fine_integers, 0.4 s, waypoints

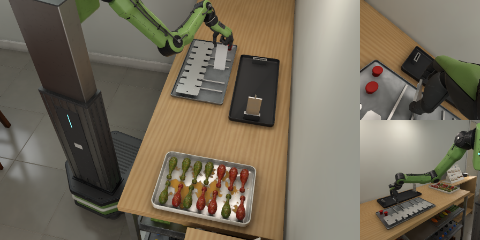R 461 -506 106, -4 -2 -100, 21 -98 1, 35, tips 15 12 124, 15 78 125, 6 44 64, -10 42 56. Base. Camera -965 -952 1200, 60 29 -74, 42 -91 -1
46094,-50635,10593,31096,3239,-722,3462,1492,1152,12419,1511,7795,12518,624,4433,6371,-997,4225,5577,0,0,0

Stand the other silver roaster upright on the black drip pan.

40331,-51784,16127,30605,2867,-5097,2003,1530,2089,12351,1576,6828,12413,625,4437,6359,-995,4230,5562,0,0,-1
